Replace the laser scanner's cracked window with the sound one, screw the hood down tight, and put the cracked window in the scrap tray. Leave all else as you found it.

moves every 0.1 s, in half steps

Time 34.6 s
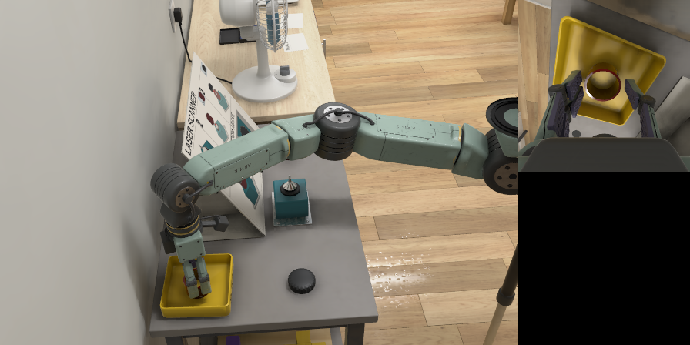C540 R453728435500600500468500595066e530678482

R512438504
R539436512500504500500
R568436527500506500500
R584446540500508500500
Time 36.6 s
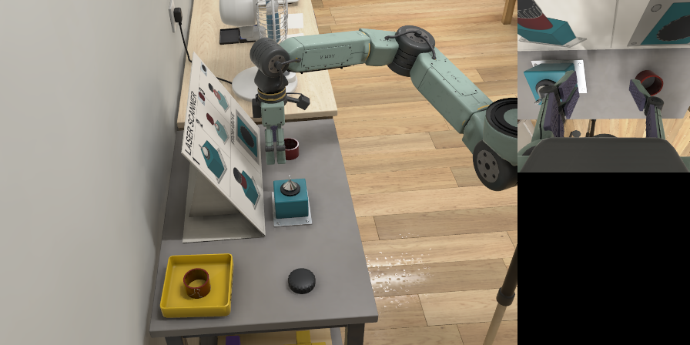C540 R499715521500600499501501600077e581671549

R531538597502510499500
R530536591502510499500
R526532582500510500500
R521526568500510500500
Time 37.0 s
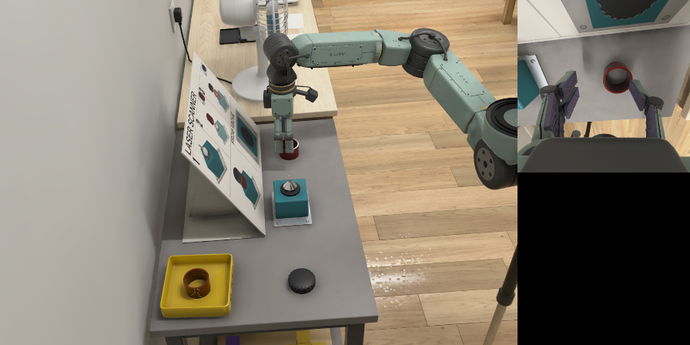C540 R505723541500600499508501600077e592676554

R514518546502508499500
R507508522
R502502506501502502500
hold
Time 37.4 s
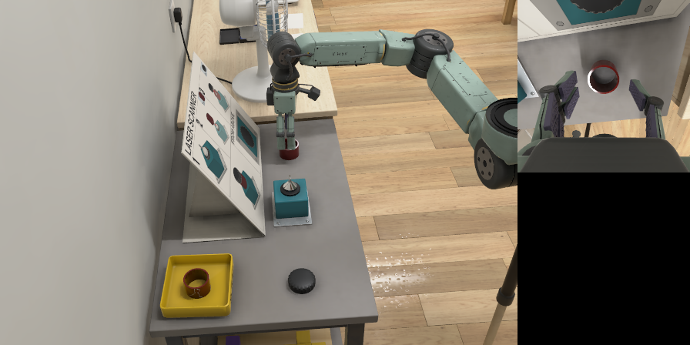C540 R506724545500600500512500599077e595678555

hold
R500514500
R502528499
R502536499
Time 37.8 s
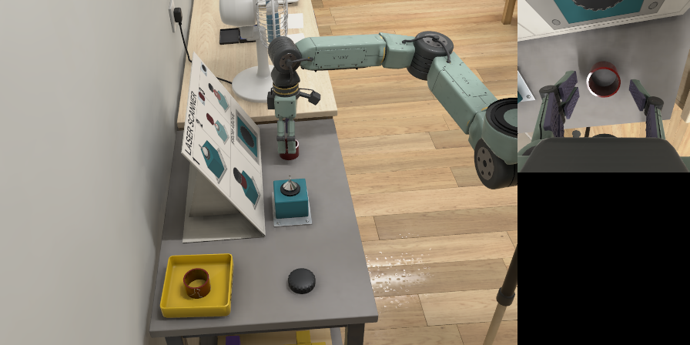C540 R506728545500600500511500599077e595679555

R500534500
R500528500
R502518499500500500470
R502510499
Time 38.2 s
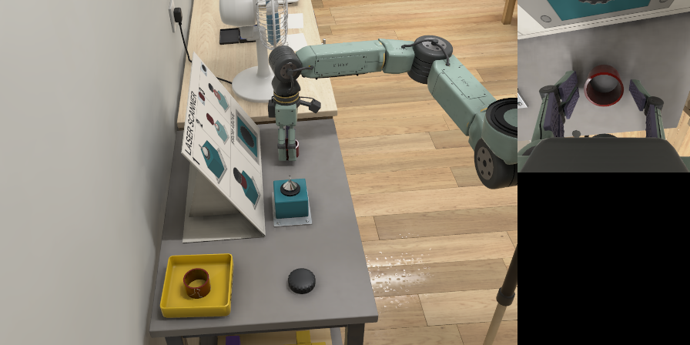C540 R507734545500600500511500599076e596682556

R500506500
hold
R500500500
hold
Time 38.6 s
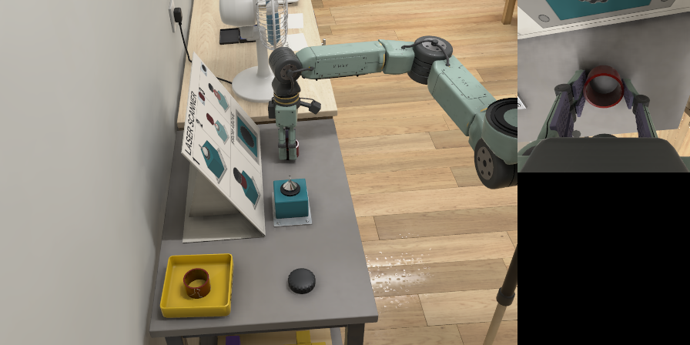C540 R507734545500600500511500599053e596682556

hold
hold
hold
R500482500
R500460500
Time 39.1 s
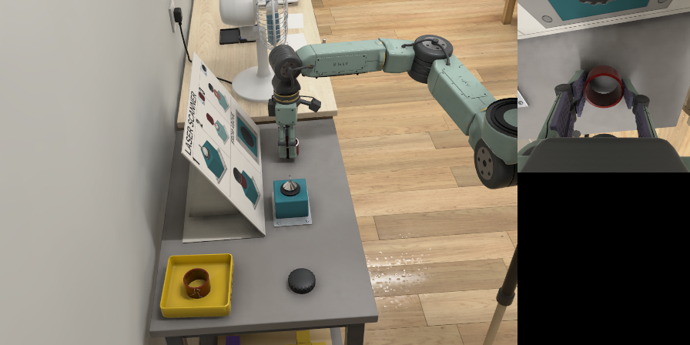C540 R507731545499600500511500599052e596682556

R500438493
R499422481
R499426455
R498438429
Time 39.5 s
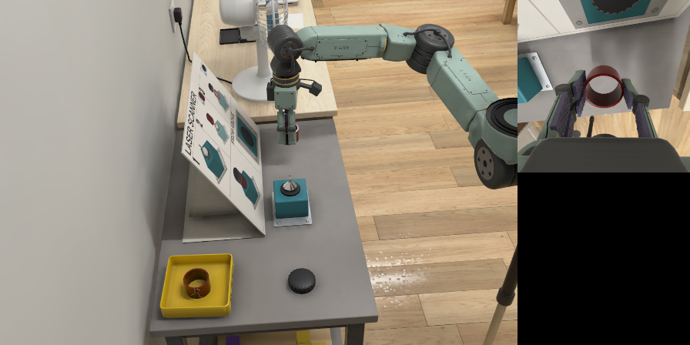C540 R507716537499600500512500599052e594674554

R496456411
R495468407
R497470401499500498500
R498472403
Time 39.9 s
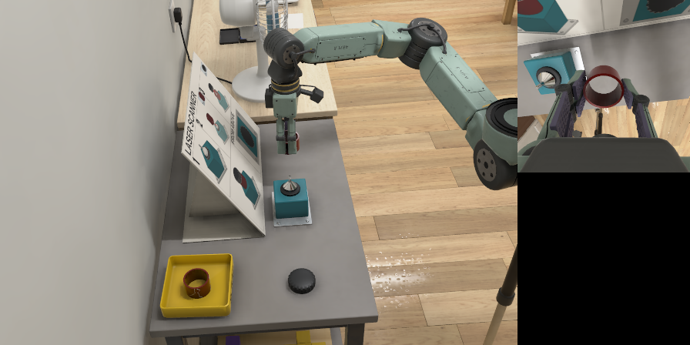C540 R506708516500600500512500599052e588668551

R497472401
R497476406
R497494408
R497518423
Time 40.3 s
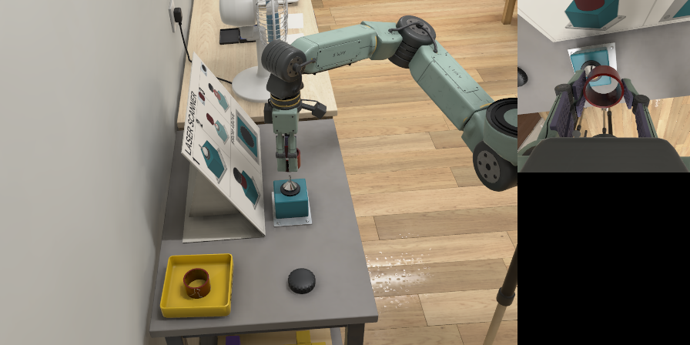C540 R505705496500600500512500599052e580664545

R499538452e481506493
R501546483
R499540498
R498530501
